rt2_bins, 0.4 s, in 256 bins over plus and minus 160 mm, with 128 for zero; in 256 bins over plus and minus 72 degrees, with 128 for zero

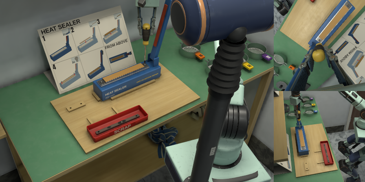R 625 48 1027, -1 0 -100, 35 94 -1, 31. Camera -561 508 1806, 70 -25 -66, -32 -95 2

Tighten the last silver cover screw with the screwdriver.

0 128 127 119 128 128 133 255
